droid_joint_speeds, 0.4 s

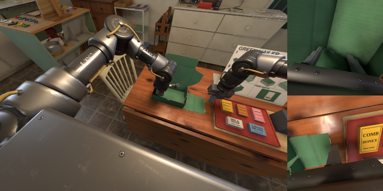R joints 99 28 -116 85 -70 9 144, 579 -268 798, 0 -2 -100, 5 -100 2, 0. L joints 98 2 -119 101 -66 -29 101, 570 56 786, 52 2 -85, -85 -4 -52, 78. Torso joints 632. Base. Head 20 55. Camera 116 25 1318, 55 20 -81, 34 -94 0

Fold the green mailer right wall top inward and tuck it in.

[-0.10, -0.01, -0.01, -0.05, 0.05, -0.07, 0.03, 1.00, 0.00, 0.00, 0.00, 0.00, 0.00, 0.00, 0.00, 0.26, 0.000, 0.000, 0.000, 0.000, 0.00, 0.00]
